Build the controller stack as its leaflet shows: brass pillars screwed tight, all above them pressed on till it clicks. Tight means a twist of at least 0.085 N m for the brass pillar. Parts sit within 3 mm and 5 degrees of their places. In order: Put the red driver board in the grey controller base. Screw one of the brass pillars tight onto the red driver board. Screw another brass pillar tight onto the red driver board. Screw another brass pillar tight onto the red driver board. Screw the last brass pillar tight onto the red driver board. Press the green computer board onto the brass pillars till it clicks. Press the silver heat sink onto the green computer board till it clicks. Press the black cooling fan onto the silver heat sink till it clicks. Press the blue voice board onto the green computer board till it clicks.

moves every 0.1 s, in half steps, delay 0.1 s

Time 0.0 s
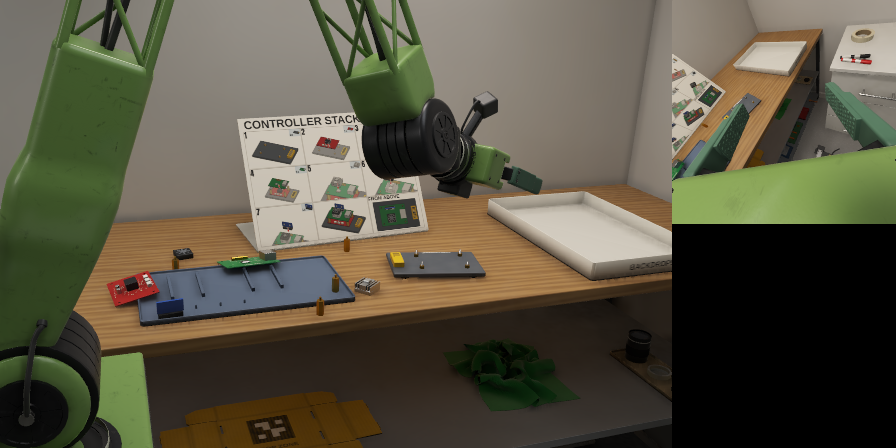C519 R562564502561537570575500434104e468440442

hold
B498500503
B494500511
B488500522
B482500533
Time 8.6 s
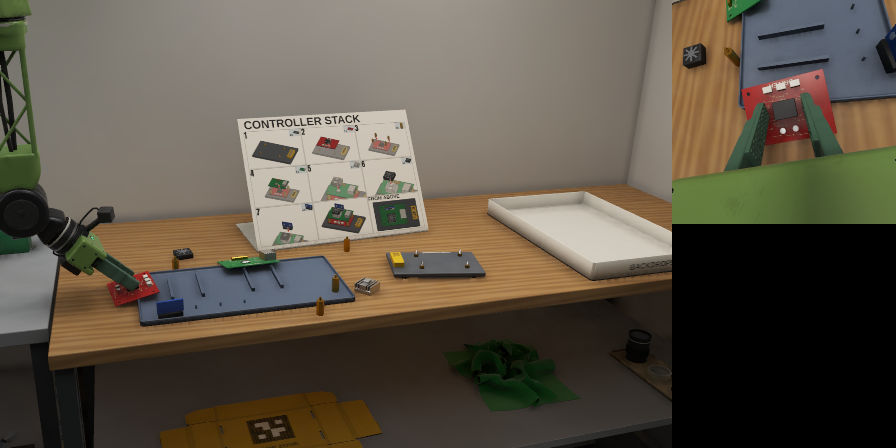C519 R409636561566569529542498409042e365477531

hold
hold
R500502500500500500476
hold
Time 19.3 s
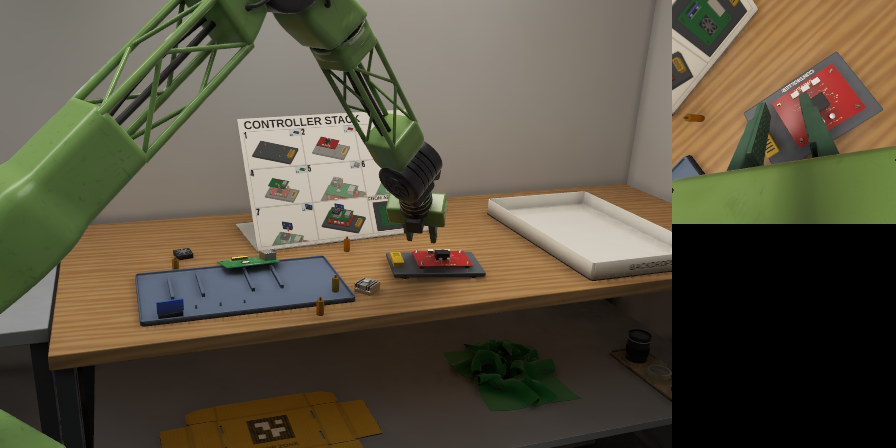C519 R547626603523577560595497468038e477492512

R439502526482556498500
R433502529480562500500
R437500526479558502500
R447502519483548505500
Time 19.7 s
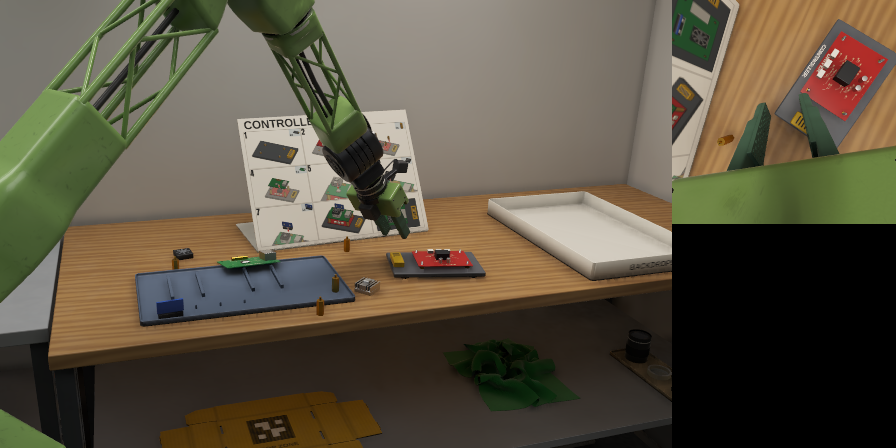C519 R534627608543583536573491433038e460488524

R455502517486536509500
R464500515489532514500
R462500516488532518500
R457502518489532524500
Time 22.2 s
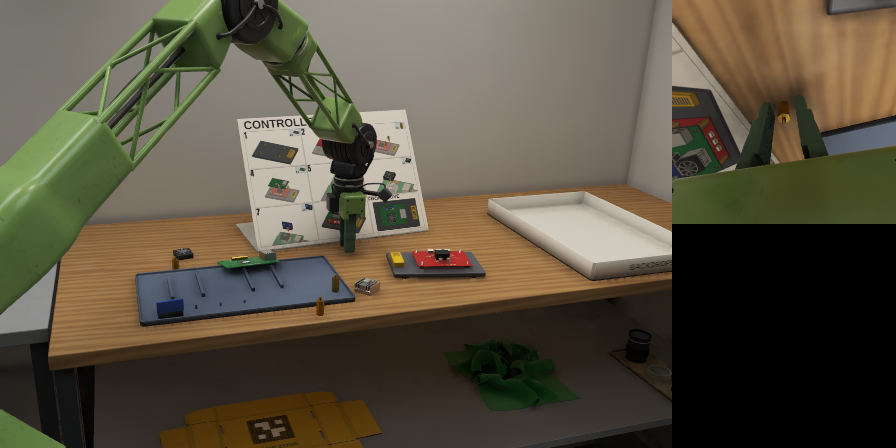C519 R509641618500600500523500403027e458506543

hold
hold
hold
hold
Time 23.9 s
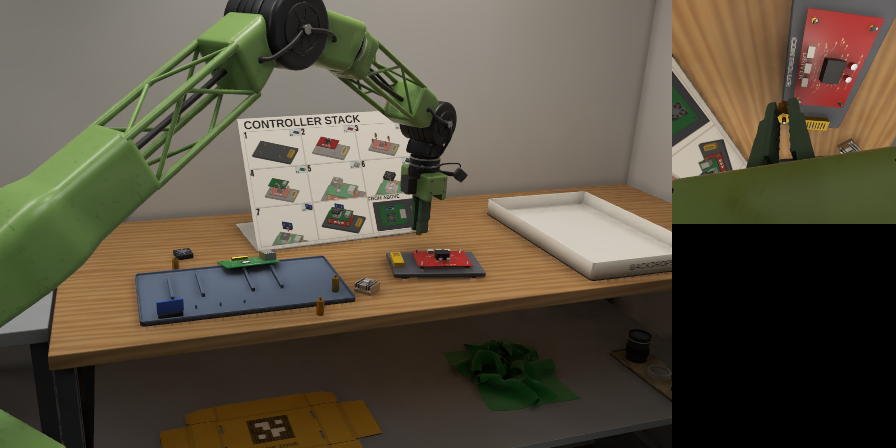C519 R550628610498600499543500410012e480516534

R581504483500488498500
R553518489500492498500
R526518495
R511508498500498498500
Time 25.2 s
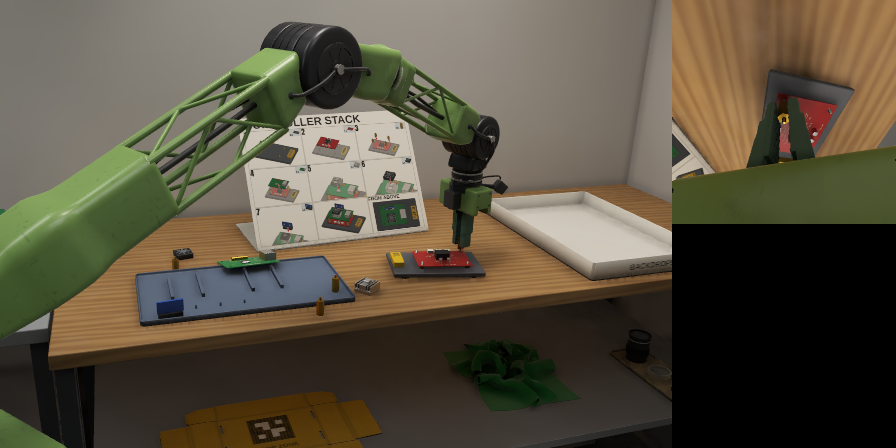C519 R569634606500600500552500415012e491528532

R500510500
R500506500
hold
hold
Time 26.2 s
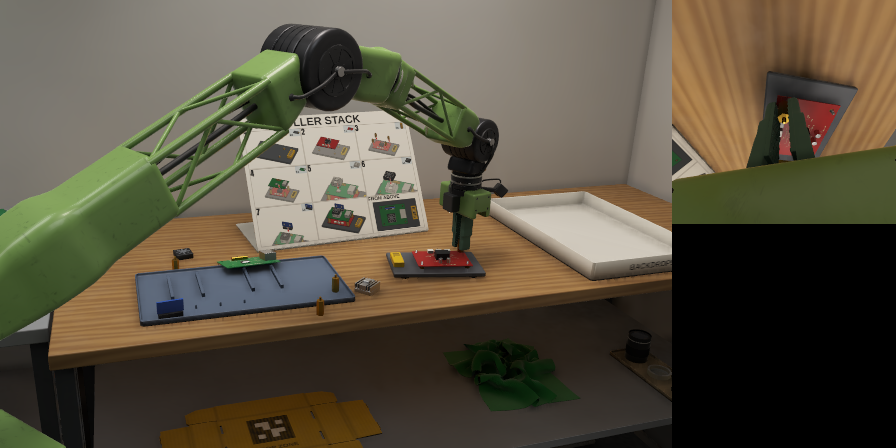C519 R569635606500600500547500412012e491529532

R498506500500580500500
R496506499500582500500
R496506499500580500500
R498506500500580500500
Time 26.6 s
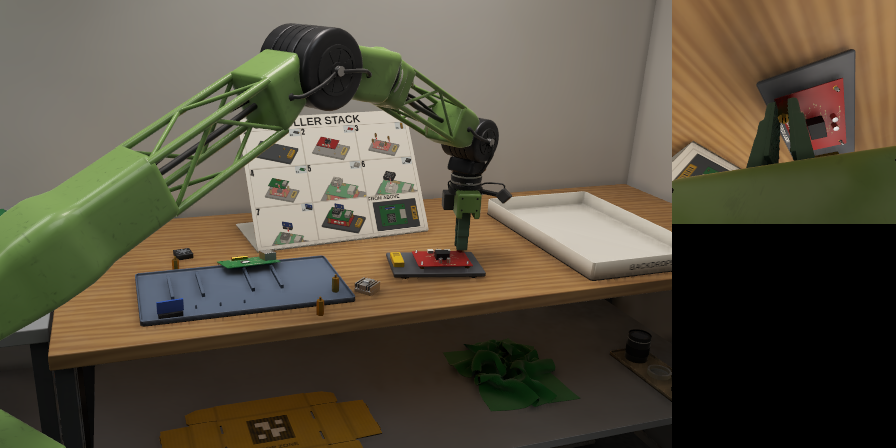C519 R569635606500600500492500400012e491529532

R498506500500582502500
R498506500500582502500
R498506500498582500500
R498506502498582500500
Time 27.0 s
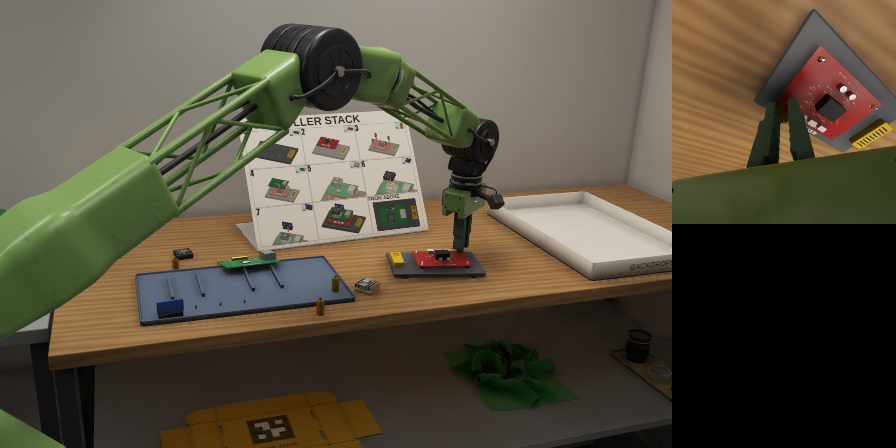C519 R569635606500600500436500423012e491529532

R498506502500582500500
R498504502500582500500
R498504500500580500500
R498504502500580500500
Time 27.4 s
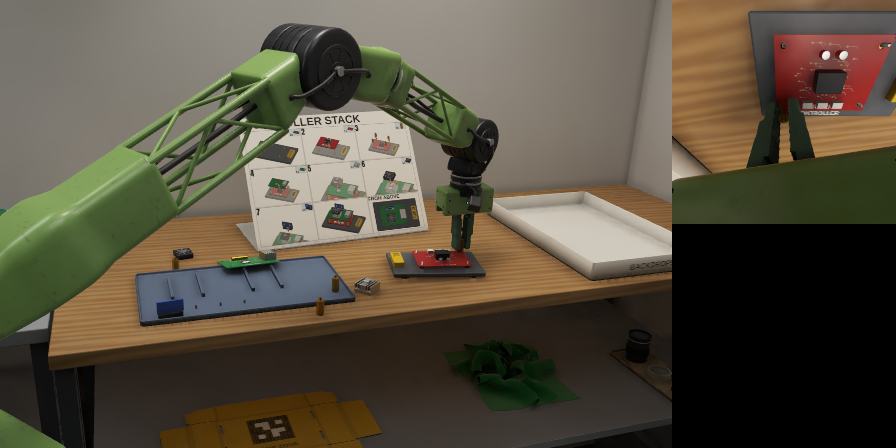C519 R569635606500600499403500475012e491529532

R498504502500582500500
R498504502500582500500
R498504502500582500500
R500504500500582500500
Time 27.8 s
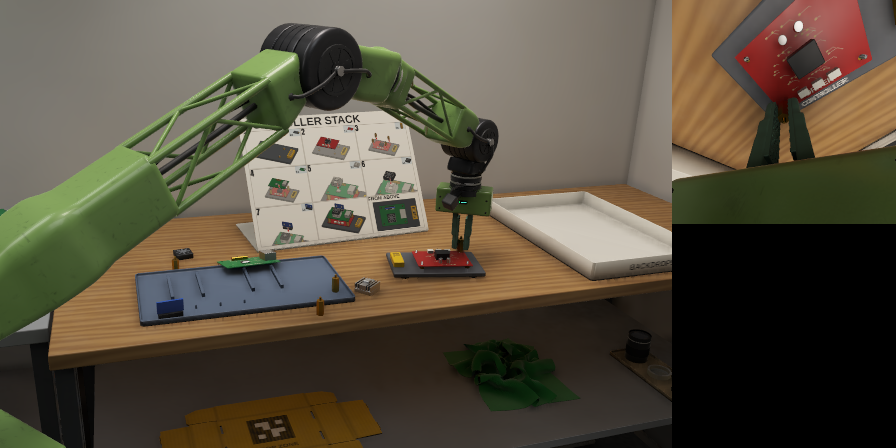C519 R569635606500600500407500536012e491529532

R500504500500580500500
R500504502500580500500
R498504502500582500500
R500504500500582500500
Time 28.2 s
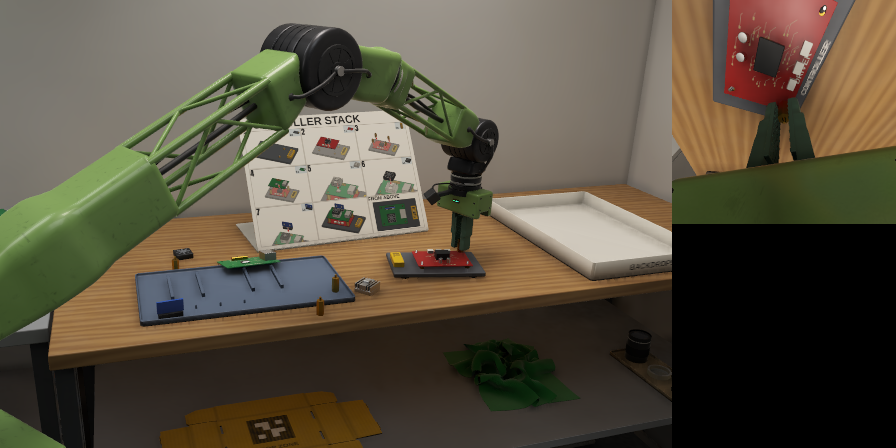C519 R569635606500600500444500583012e491529532

R500504500500582500500
R500504500498582500500
R500504500498580500500
R500504500500580500500
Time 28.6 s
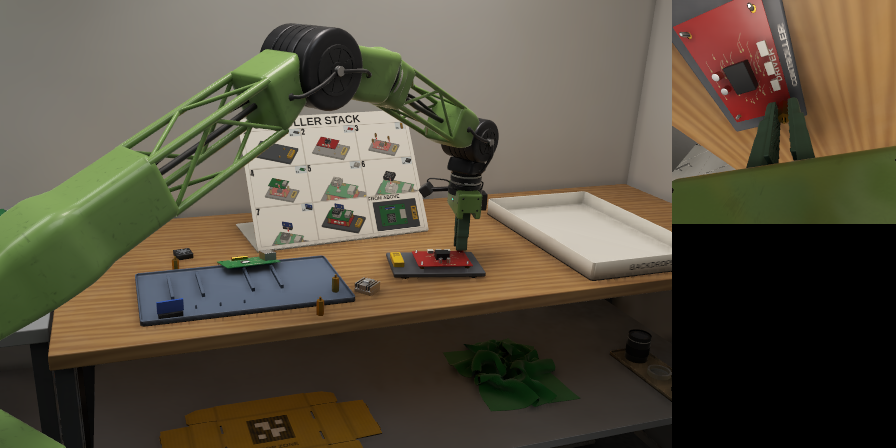C519 R569635606500600500504500600012e491529532

R500504500500582500500
R500504500498582500500
R500504500500582500500
R500504500500580500500
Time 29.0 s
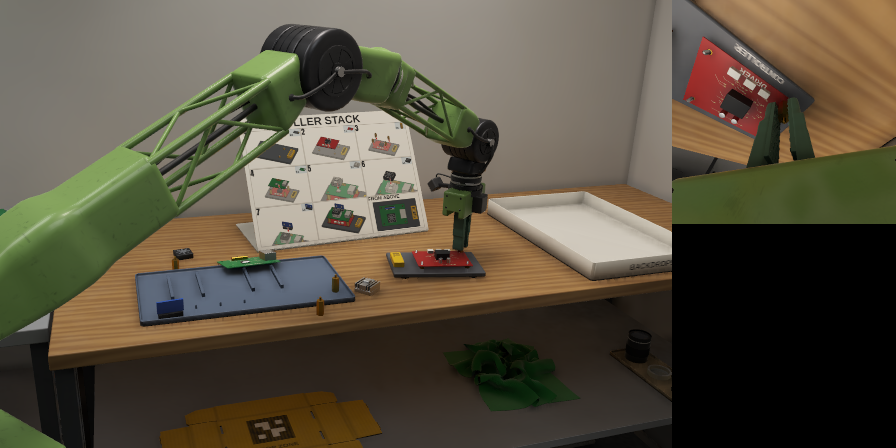C519 R569635606499600500561501579012e491529532

R500504498498580500500
R498504498498582500500
R498504498498582500500
R498504498498580500500
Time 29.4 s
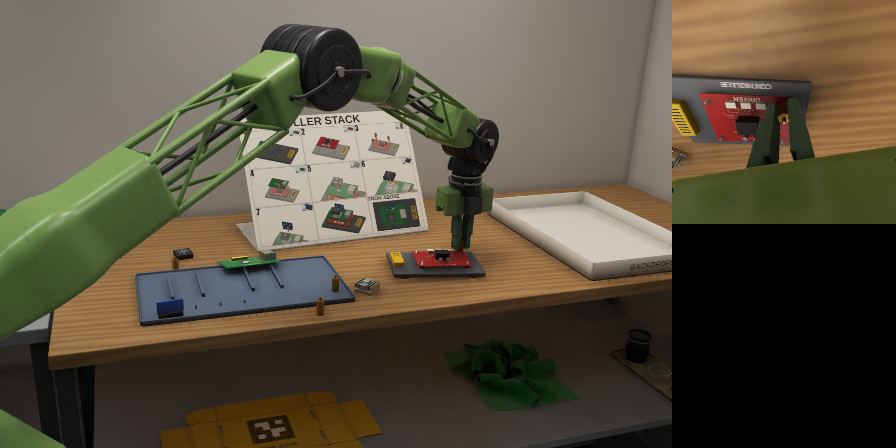C519 R569635606500600500596500529012e491529532

R498504498498580500500
R498504498500582500500
R498504498500582500500
R498504498498572500500
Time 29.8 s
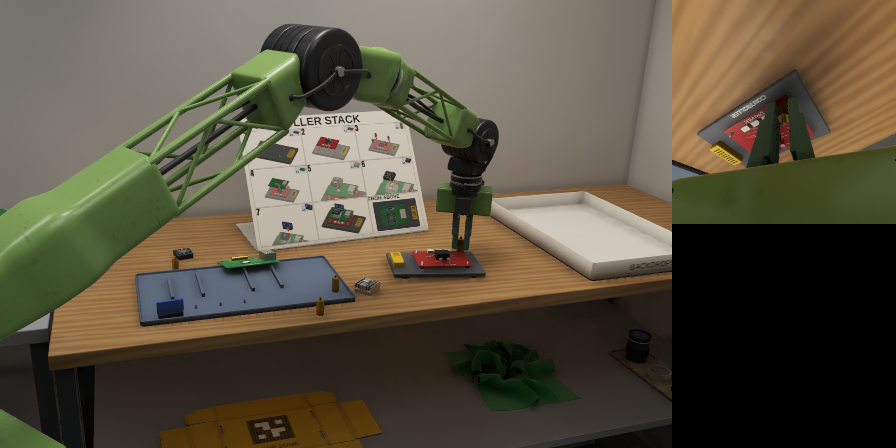C519 R569635606500600500595500469012e491529532

R498504498498540500500
hold
hold
R498504500500494500514
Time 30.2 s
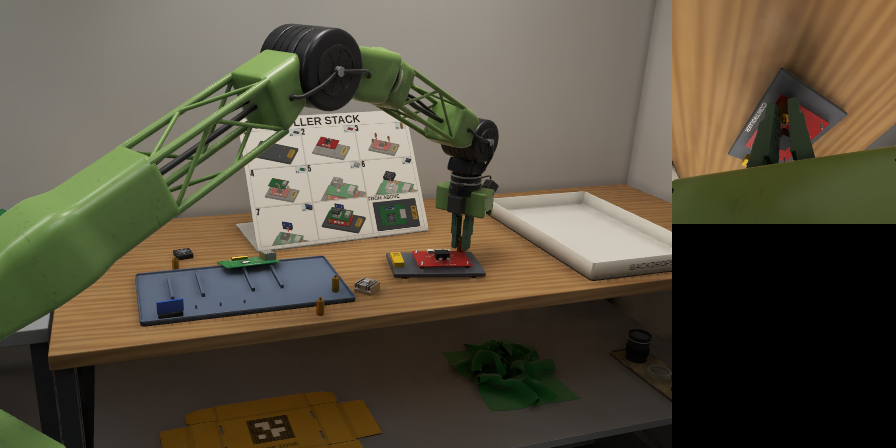C519 R569635606500600500579500439012e491529532

R498504500500482502508
R498504500500456502500
R500500498500432500500
R500498498500422500500
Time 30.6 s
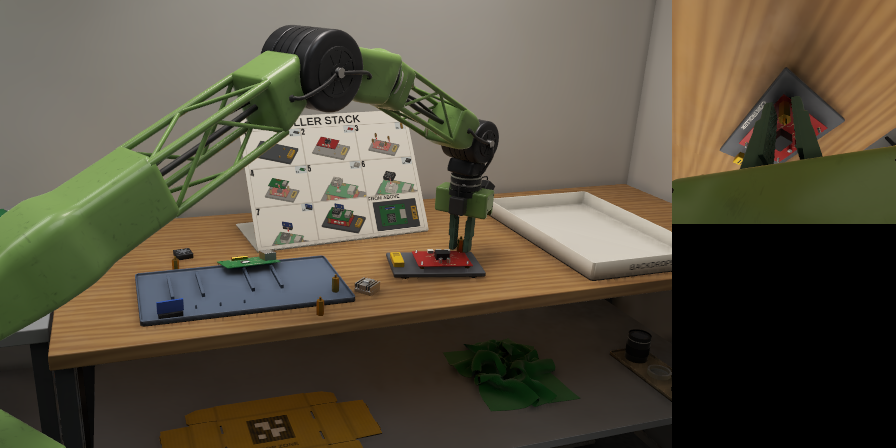C519 R569636606499600500589500454021e491529532

R500500498500420500500
R500500498500420500500
R498498500500420500500
R500500500500420500500
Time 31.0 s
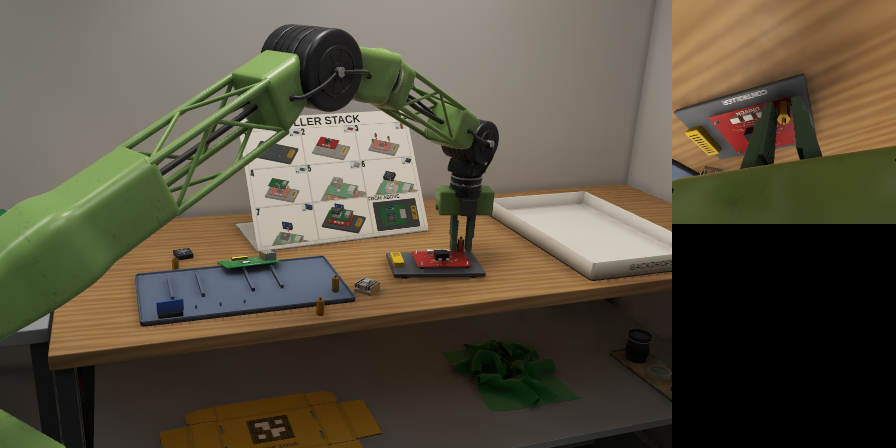C519 R569636606500600500599500513021e491529532

R500500500500420500500
R500502500500420500500
R500500500500420502500
R500500500500422502500
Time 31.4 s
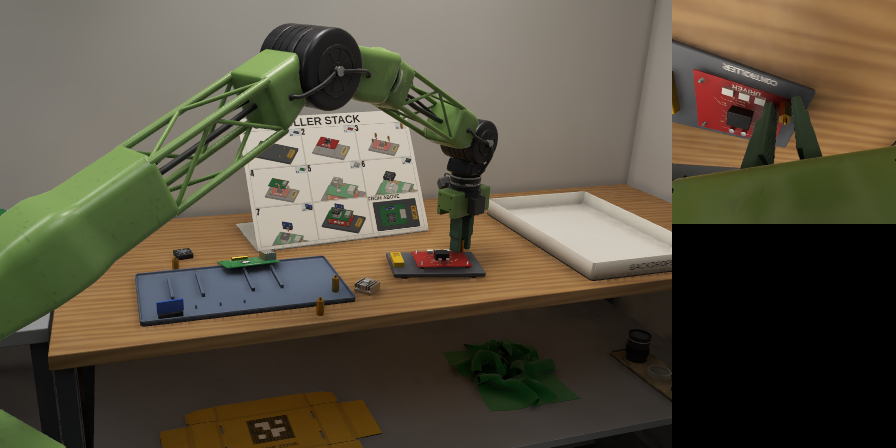C519 R569636606500600500573500568020e491529532

R500502500500422500500
R500500500500420500500
R500500500500420500500
R500500500500420500500
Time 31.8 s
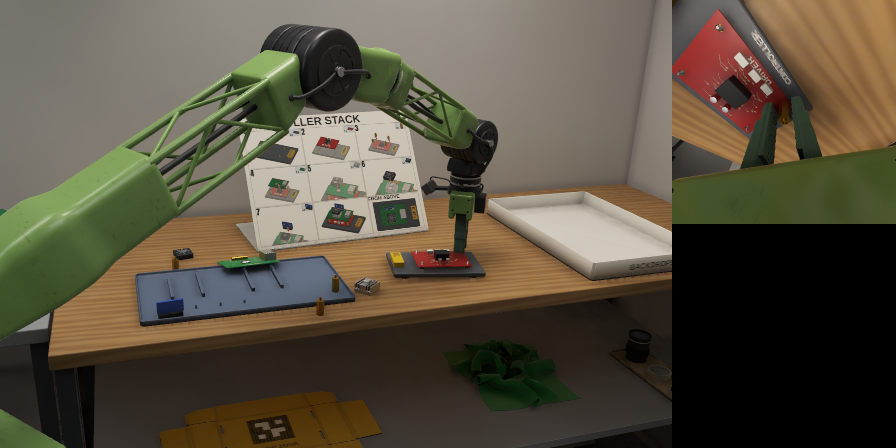C519 R569636606500600499521501598021e491529532

R500498500500420500500
R500500500500420502500
R500500500500420502500
R500502500500420500500
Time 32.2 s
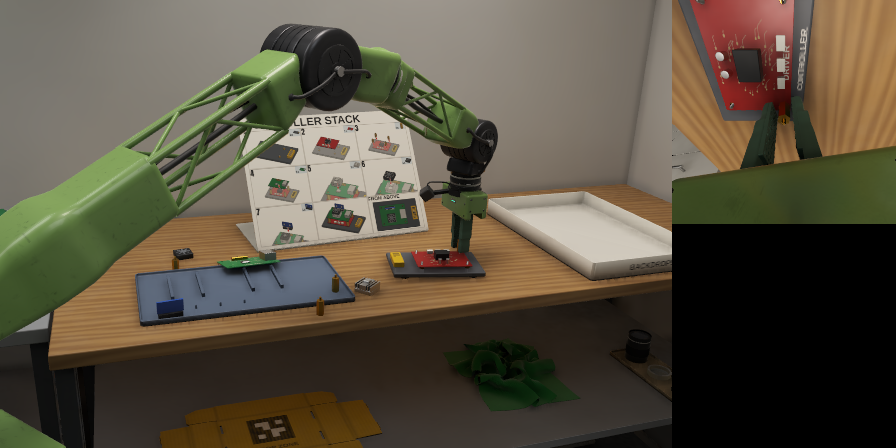C519 R569636606500600499460501592021e491529532

R500500500502420500500
R500500500502420500500
R500500500500422500500
R500500502500422500500
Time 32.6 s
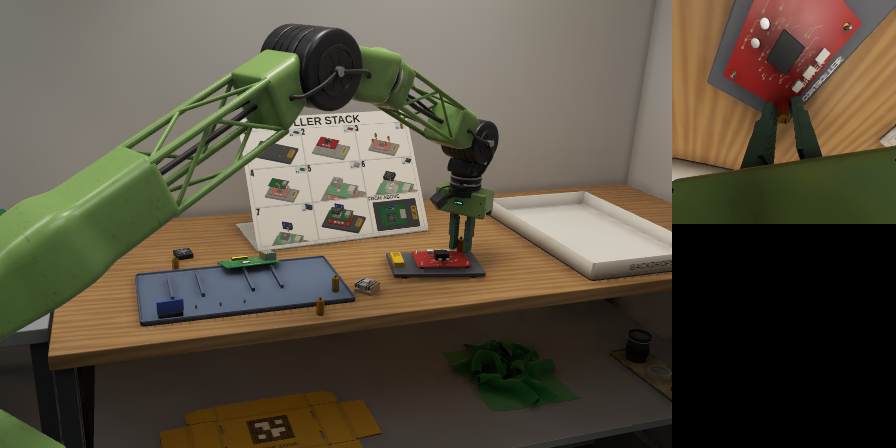C519 R569636606500600500415500552021e491529532

R500500500500420500500
R500500498500420500500
R500500500500420500500
R500500500500420500500
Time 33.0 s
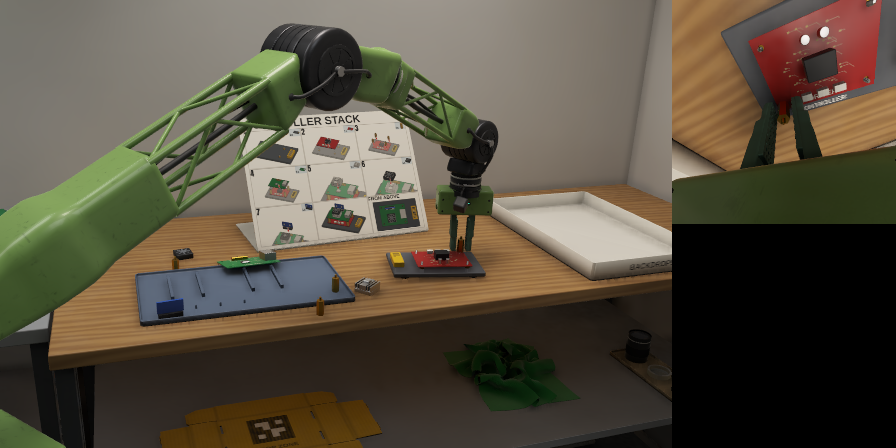C519 R569636606500600500400500493021e491529532

R500500500500420500500
R500500500500420500500
R500500500500420500500
R500500500500420500500
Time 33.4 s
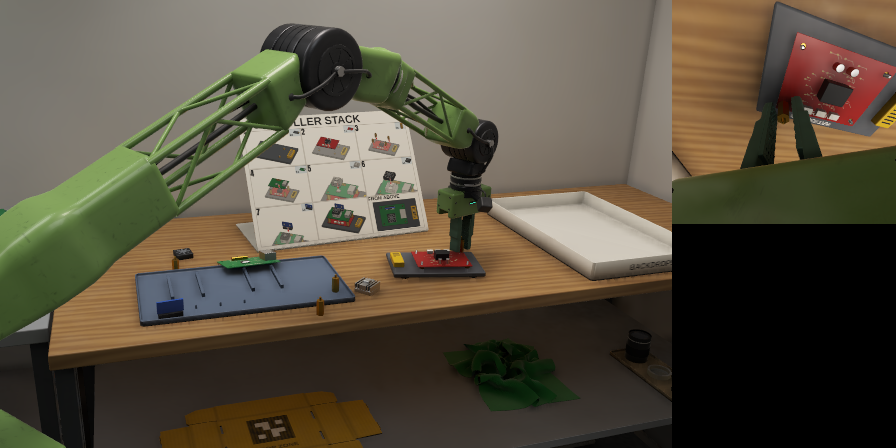C519 R569636606500600500423500437021e491529532

R500500500500420500500
R500502500500422500500
R500500500500436500500
R500500500500468500500
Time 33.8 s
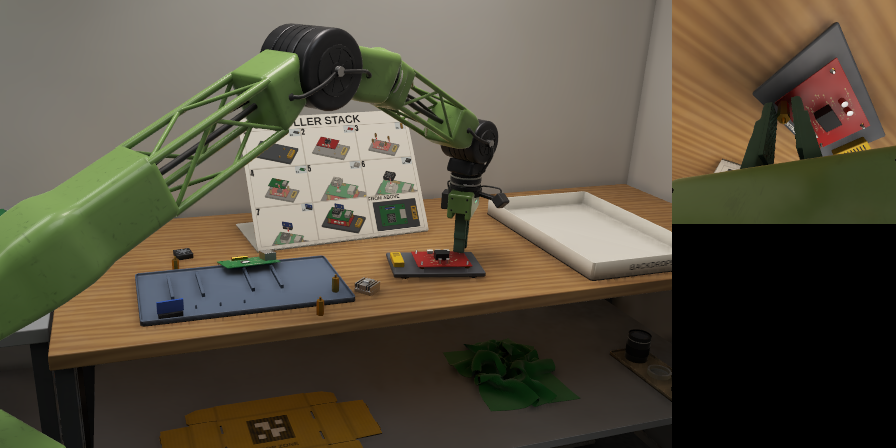C519 R569636606500600500473500404021e491529532

hold
hold
R500500500500506500486
R500500500500518500500
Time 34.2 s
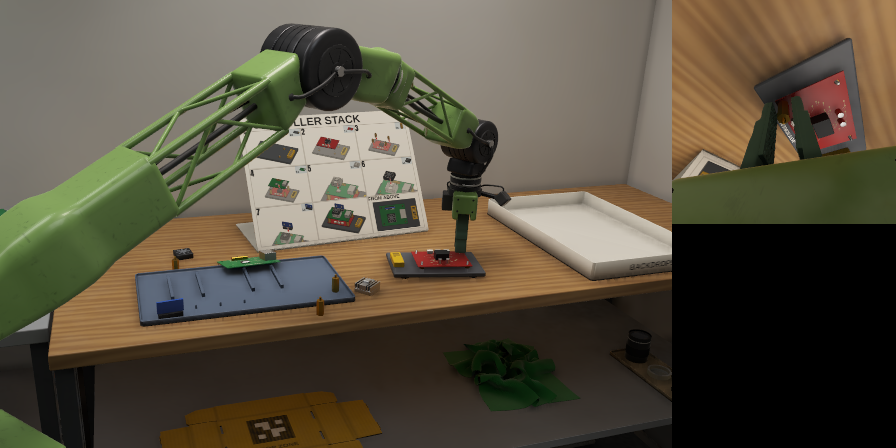C519 R569636606500600500487500401021e491529532

R500500500500544500500
R500500500500568500500
R500500500500578500500
R500500500500580500500
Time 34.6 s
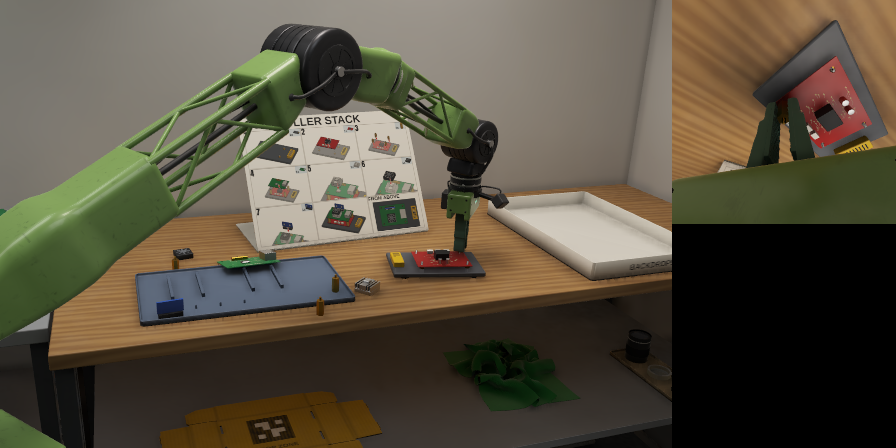C519 R569636606500600500457500410012e491529532

R500500500500580500500
R498500500500580500500
R498500500500580500500
R498500500500580500500
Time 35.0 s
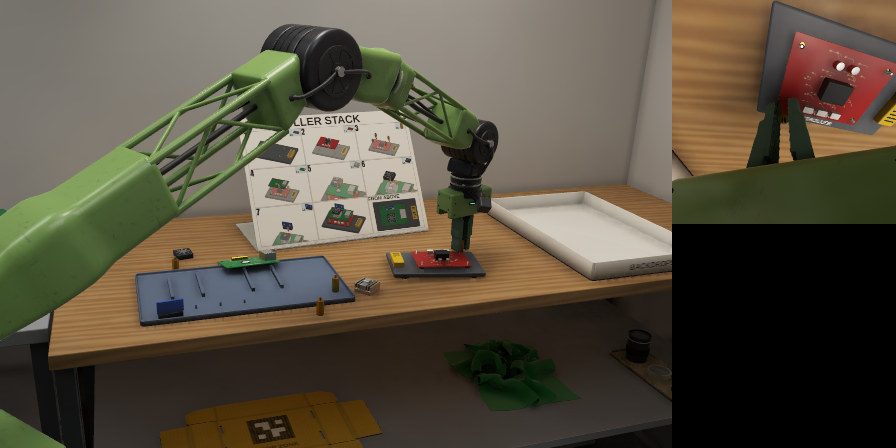C519 R569636606500600500413500452012e491529532

R498500498498580500500
R498498498498580500500
R498498500500580500500
R498498500500578500500
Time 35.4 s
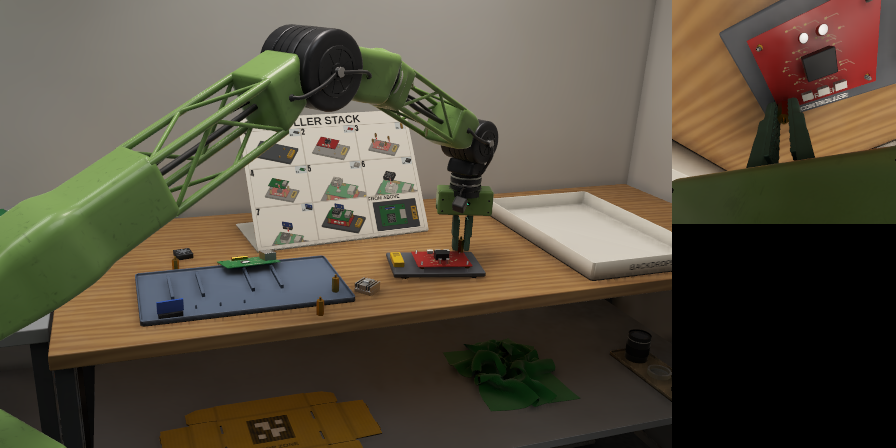C519 R569636606500600500401500511012e491529532

R498498500500578500500
R498498500500580500500
R498498500500580500500
R498498500500580500500
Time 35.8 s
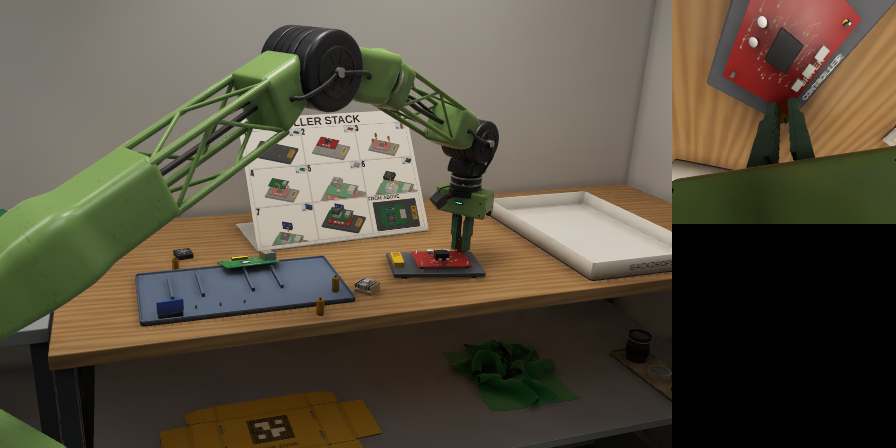C519 R569636606500600500425500566012e491529532

R498498500500580500500
R498498500500580500500
R498498500498580500500
R498498500498580500500
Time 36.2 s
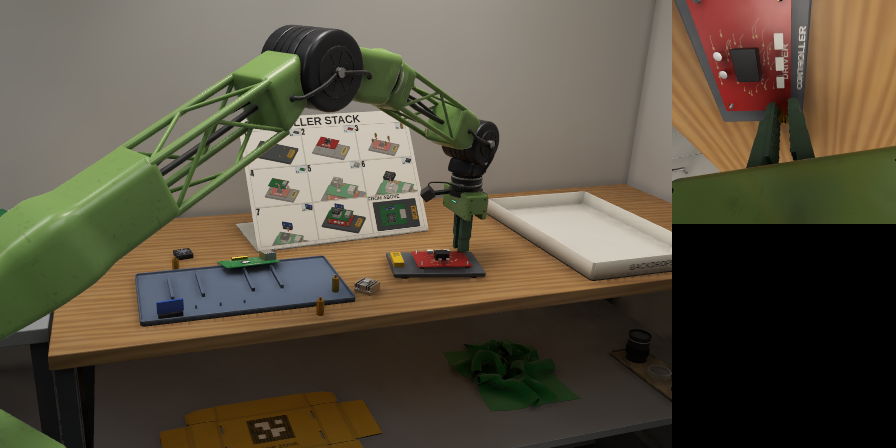C519 R569636606500600500477500597012e491529532

R498498500500580500500
R498498500500580500500
R498498500498580500500
R498498502498578500500
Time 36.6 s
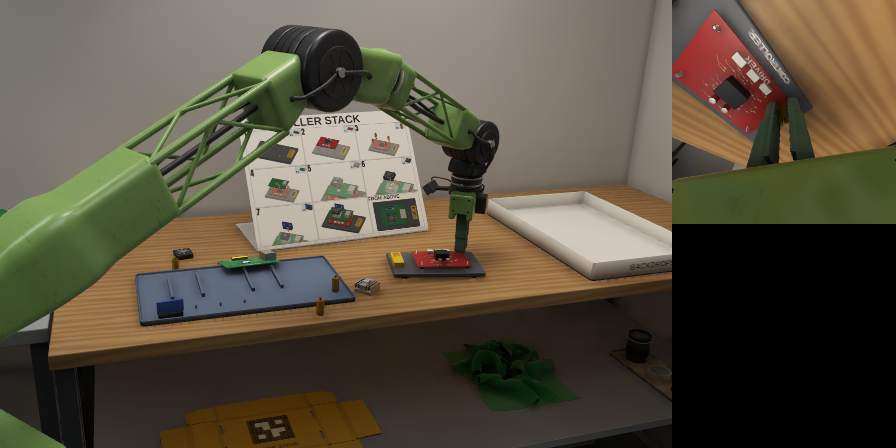C519 R569636606499600500538500592012e491529532

R498498502500578500500
R498498502500580500500
R498498500498580500500
R498498502498580500500
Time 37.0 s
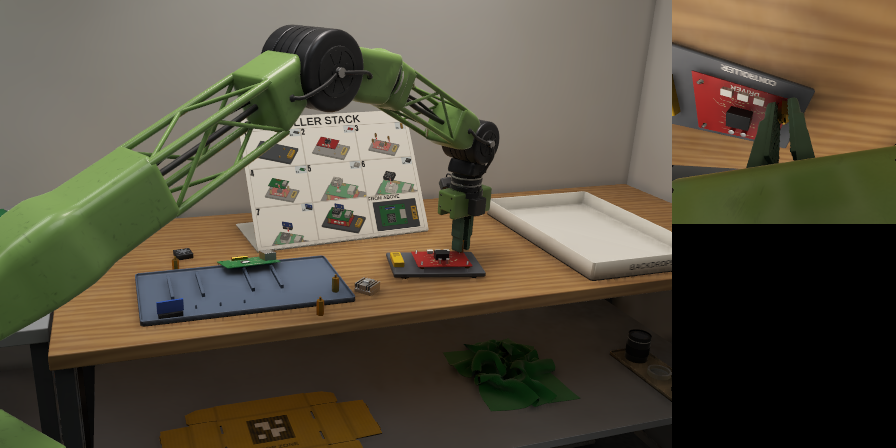C519 R569636606499600500584501554012e491529532

R498498502500580500500
R498498502500580500500
R498498502500580500500
R498498502498580500500
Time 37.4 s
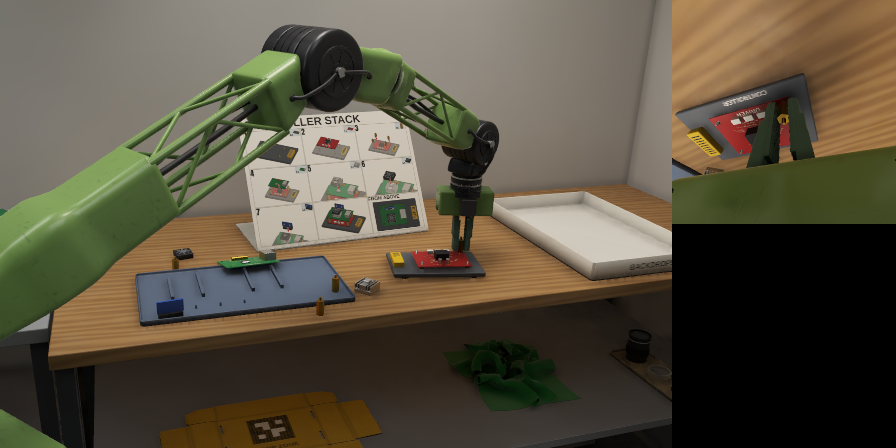C519 R569636606499600500600501495012e491529532

R500498502498580500500
R500498502500564500500
R500498502500532500500
hold
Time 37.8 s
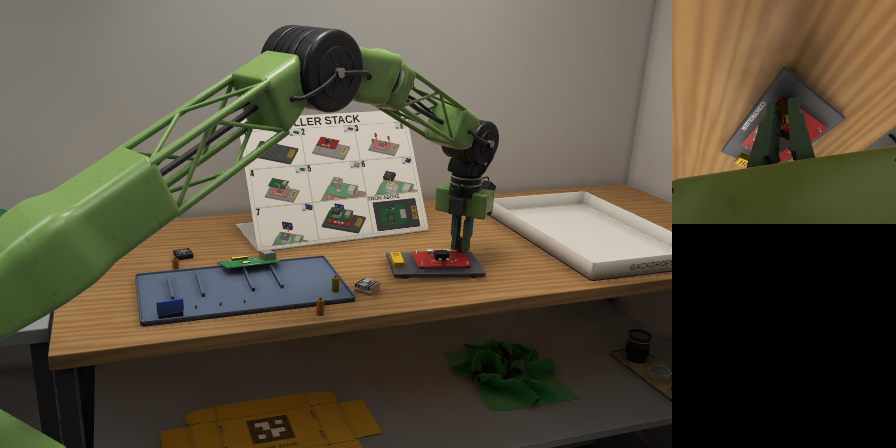C519 R569636606499600499581500442012e491529532

hold
R500498502500492500515
R500498502500480500509
R500500500500456500500
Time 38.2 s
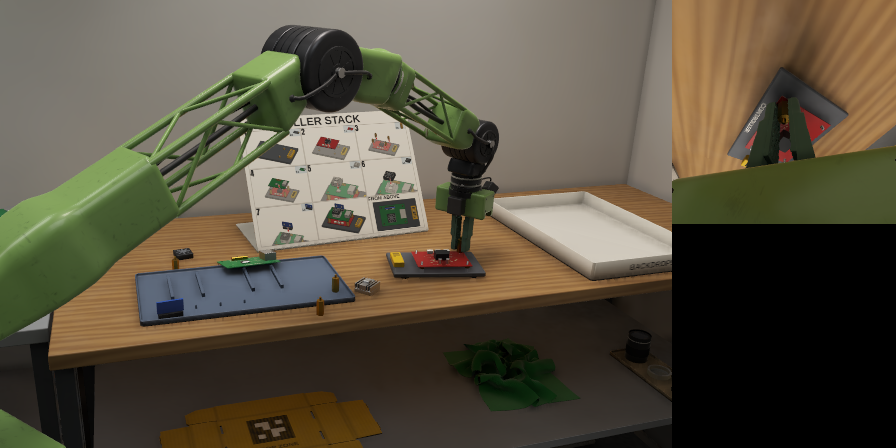C519 R569636606499600499580500440017e491529532

R500500500500432500500
R500500500500422500500
R500500498500420500500
R498500498500420500500
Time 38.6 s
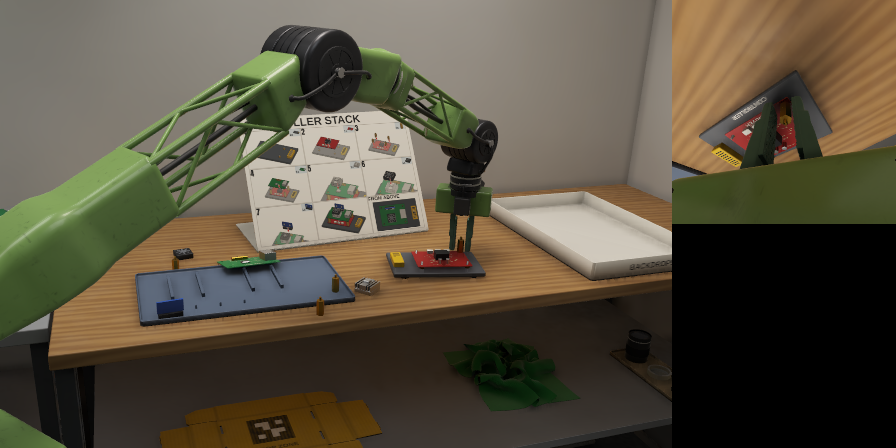C519 R569636606500600499598500482021e491530533

R500500500500420500500
R500500500500420502500
R500500500500420502500
R500500500502420500500
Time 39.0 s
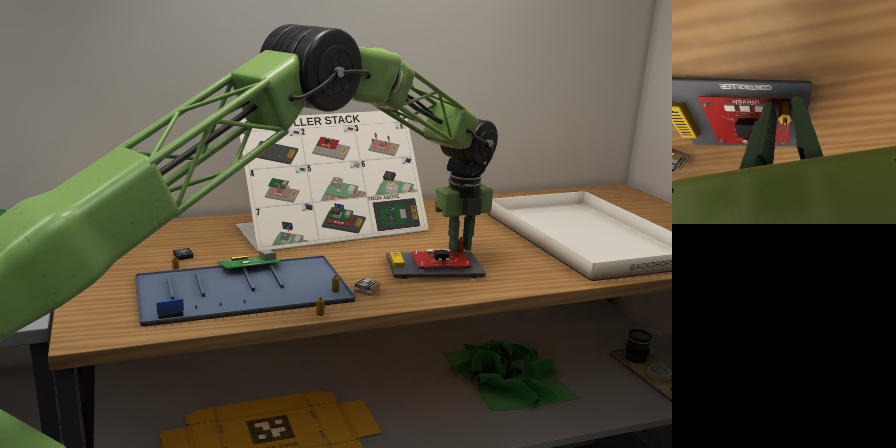C519 R569636606500600499591501542021e491529532

R498500500502420500500
R500500500500420500500
R500500500500420500500
R500500500500420500500
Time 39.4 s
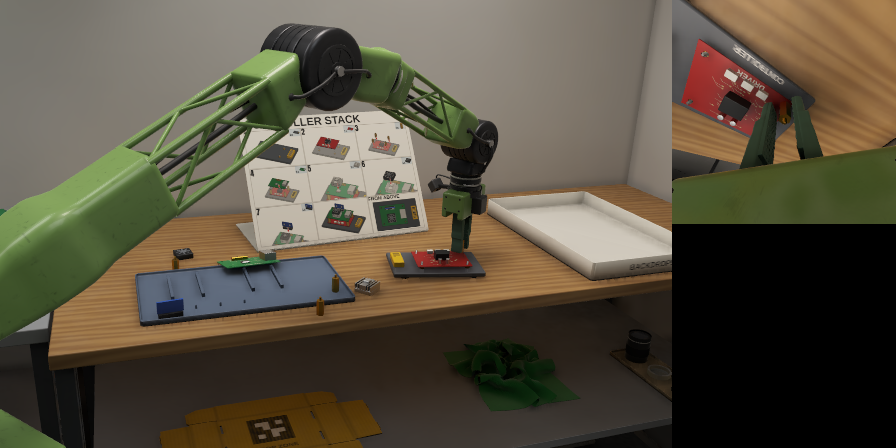C519 R569636606500600500550500587021e491529532

R500500500500420500500
R500502500500420502500
R500500500500422502500
R500500500500422500500
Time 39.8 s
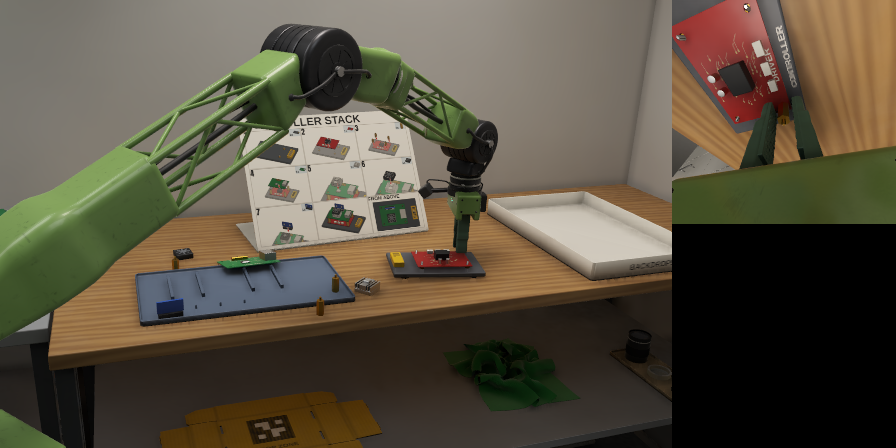C519 R569636606500600500490500599021e491529532

R500500500500420500500
R500498500500420500500
R500500500500420500500
R500500500500420500500
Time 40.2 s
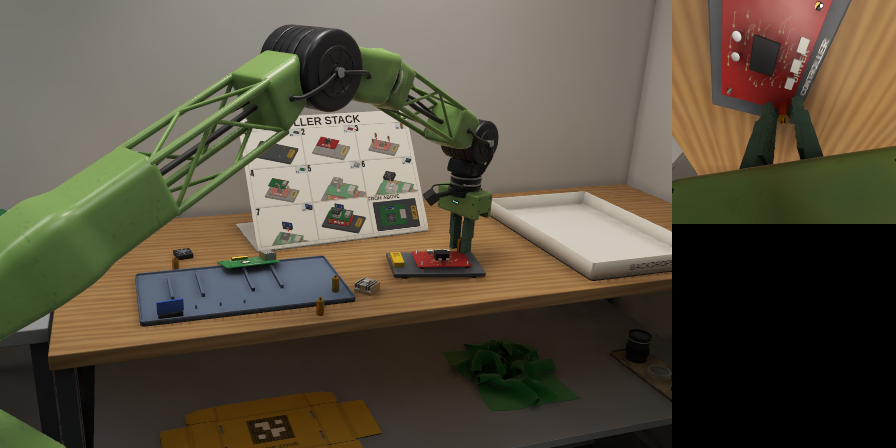C519 R569636606500600499435500576021e491529532

R500500500500420500500
R500500500500420500500
R500500500500420500500
R498500498500420502500
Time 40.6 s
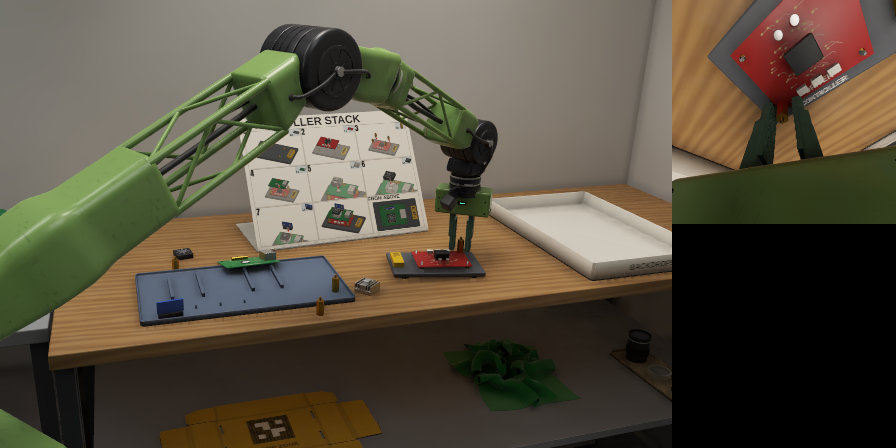C519 R569636606500600500403500524021e491529532

R500500500500420502500
R500500500500420500500
R500500500500422500500
R500498500500422500500
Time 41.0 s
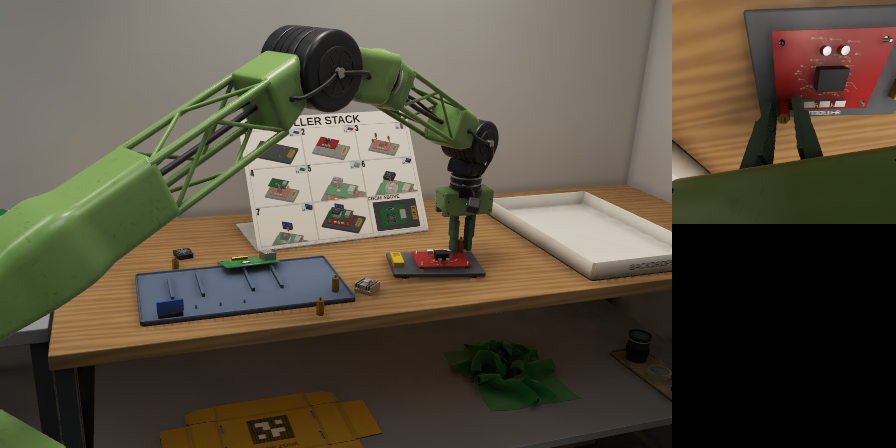C519 R569636606500600499407500463021e491529532

R500500498500420500500
R498500498500420500500
R500500500500420502500
R500500502500420502500
